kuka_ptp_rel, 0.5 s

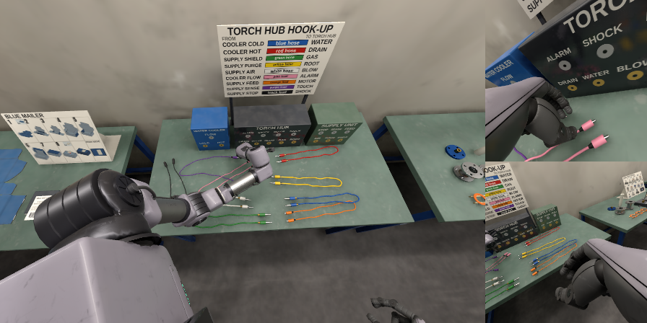R joints 0 42 123 76 -75 28, 422 -243 278, -29 63 -72, 95 27 -14, 22, tips 15 29 124, 22 66 125, 5 66 125, -11 40 66, -27 38 60. L joints 9 6 78 -32 -85 94, 459 425 73, 7 2 -100, 2 -100 -2, 22, tips 15 -28 125, 22 -65 125, 5 -65 125, -11 -40 66, -27 -38 59. Torso joints 632. Base. Head 58 62. Camera 194 54 876, 25 40 -88, 85 -53 0

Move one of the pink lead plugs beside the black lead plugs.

R: PTP_REL {A1 0.05, A2 0.07, A3 -0.06, A4 0.06, A5 0.01, A6 -0.03}
R: GRIP(22.0)
L: PTP_REL {A1 1.79, A2 -0.63, A3 -5.62, A4 -0.80, A5 1.08, A6 4.82}
L: GRIP(22.6)
